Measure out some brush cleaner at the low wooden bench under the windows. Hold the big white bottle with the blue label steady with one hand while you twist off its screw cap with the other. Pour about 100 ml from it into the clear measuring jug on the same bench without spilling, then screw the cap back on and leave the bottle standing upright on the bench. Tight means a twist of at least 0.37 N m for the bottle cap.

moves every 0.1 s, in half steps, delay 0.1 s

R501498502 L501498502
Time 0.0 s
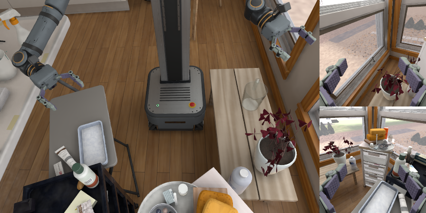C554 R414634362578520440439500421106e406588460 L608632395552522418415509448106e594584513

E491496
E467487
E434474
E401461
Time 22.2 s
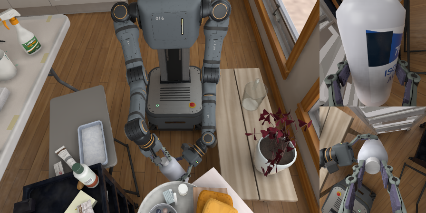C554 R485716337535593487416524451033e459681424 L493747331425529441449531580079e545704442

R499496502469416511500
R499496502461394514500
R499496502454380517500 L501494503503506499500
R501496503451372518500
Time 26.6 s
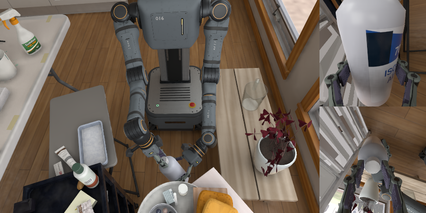C554 R485715337535593487481521596033e458681424 L493747331424530442450530581079e545704441

R499498502
hold
R498496504497498501500
R498494504495486502500
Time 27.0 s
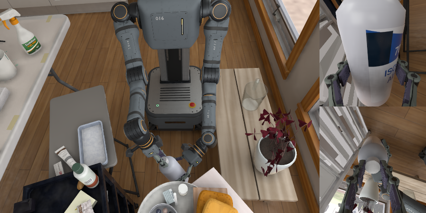C554 R485715337535593487481521596032e458680424 L493747331424530442450530581079e545704441

R497490503487468505500
R497490503476438510500
R497490503467414512500
R497492503461396516500
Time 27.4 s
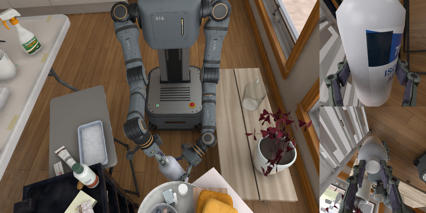C554 R485715337535593487455529584032e458681424 L493746331424530442450530581079e545704441

R497492503458388517500
R497490503456386516500
R497490503459390515500
R499492502469420511500
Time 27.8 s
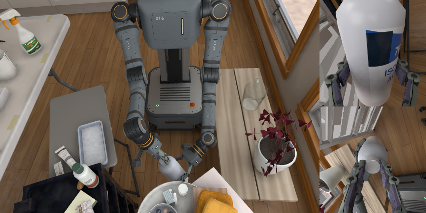C554 R484714338535593487413537532032e458681424 L493747331424530442450530581079e545704441

R499496502
hold
hold
hold
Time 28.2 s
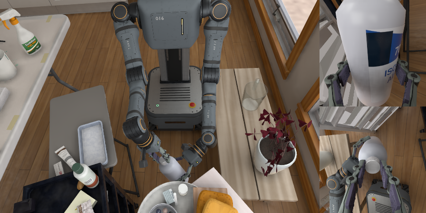C554 R484714337535593487408536512032e458681424 L493747331424530442450530581079e545704441

hold
R497488503
R493476506
R489464506
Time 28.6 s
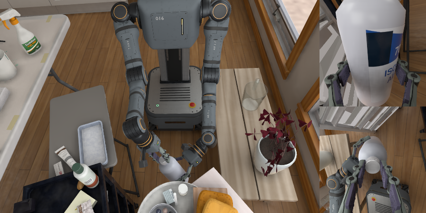C554 R484713338535593487408536513032e458680424 L493747331424530442450530581079e545704441

R485458509
R486460507
R489466506
R494478504
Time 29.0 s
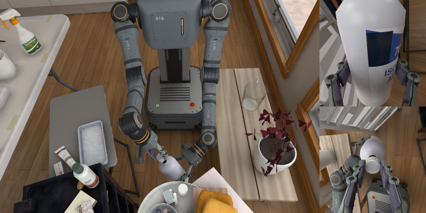C554 R481707338535593486408536513032e457680423 L493747331424530442450530581079e545704441

hold
R498494504
hold
hold
hold
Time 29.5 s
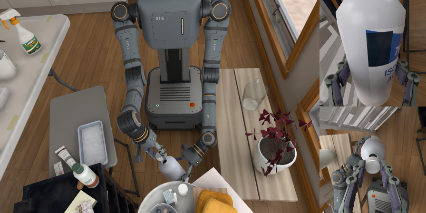C554 R481706339535593487408536513032e457679423 L493747331424530442450530581079e545704441

L511494505499494502500
L523494507500486504500
L541494515501478509500
L555492523501470513500
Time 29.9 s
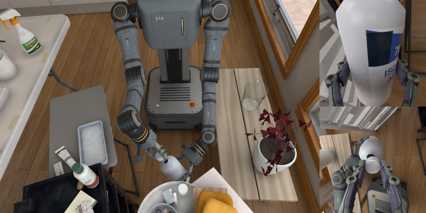C554 R481706339535593487408536513032e457679423 L496746332427529438445529578079e546706445

L567488532501464518500
L575484538500458520500
L581480545500456520500
L586478549500456520500
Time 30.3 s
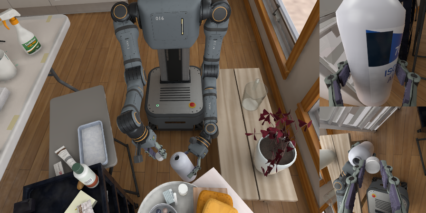C554 R481706339535593487408536513032e457679423 L508745338440523423426522564079e548712460

L587476552500456522500
L588476554500456522500
L589476557498454521500
L592476560498454521500
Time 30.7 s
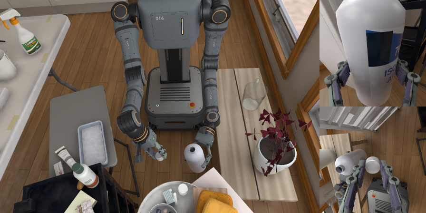C554 R481706339535593487408536513032e457679423 L523742346459518411411512544079e551715477

L592474565498454521500
L591474567498456521500
L592474569498456521500
L592474571498454521500
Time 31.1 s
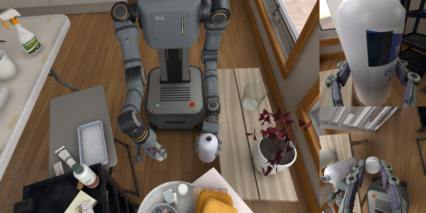C554 R481706339535593487408536513032e457679423 L538738357480514403402501520079e553714492

L593474574496454520500
L592474576496454520500
L593476578493454521500
L592478580493454521500
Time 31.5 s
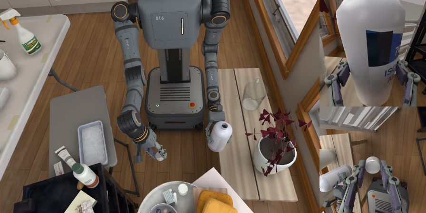C554 R481706339535593487408536513032e457679423 L553735369504511401401489495079e555711505

L591478582491456522500
L588478585491456522500
L585480586491456522500
L584482590489454521500
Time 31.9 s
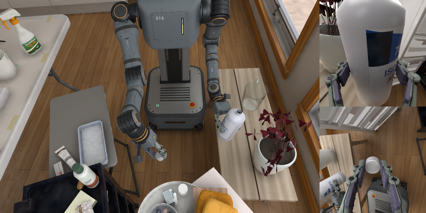C554 R481706339535593487408536513032e457679423 L568732383526509404407475472079e557706516

R499498502 L581484591489456521500
L578484592487456521500
L577484591486458522500
L572486591484458522500
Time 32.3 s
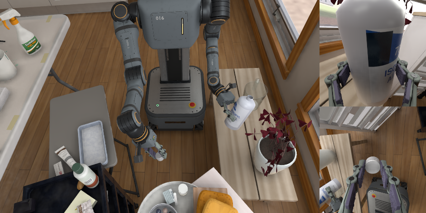C554 R481706339535593487408536513032e457679423 L581730398547508412420462454079e559700525

L569486590484458522500
L563488587482460523500
L553488579481464525500
L544486566476472527500
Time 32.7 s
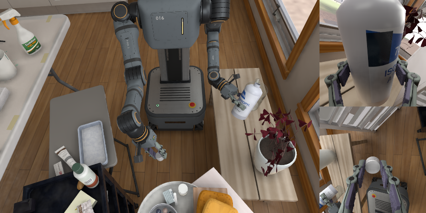C554 R481706339535593487408536513032e457679423 L591728412564507424438447442079e561695531

L532484548473480528500
L521484533470488529500
L514486519468494530500
L508492512465496531500
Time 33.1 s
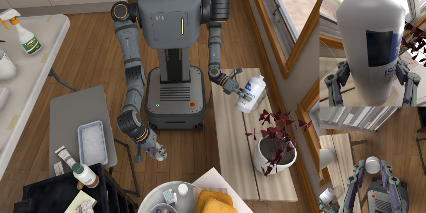C554 R481706339535593487408536513032e457679423 L596726418569507428453429448079e564691534

L504500506463498532500
L501508503463500530500
L496512498466500529500
L494514498469500528500
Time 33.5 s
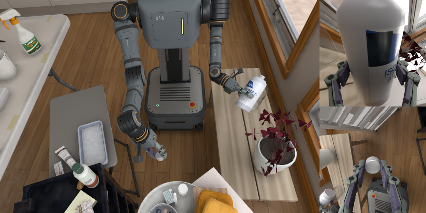C554 R481706339535593487408536513032e457679423 L596727419569504428468412464079e565691534

L494510498475500524500
L494504498478500521500
L494498498483500515500
L496494498486500512500
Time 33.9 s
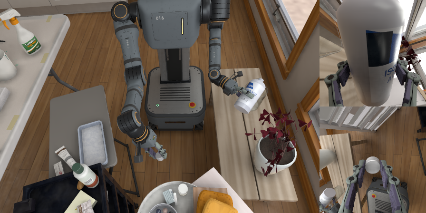C554 R481706339535593487408536513032e457679423 L596729418568503427479405477079e564693533

hold
hold
hold
hold
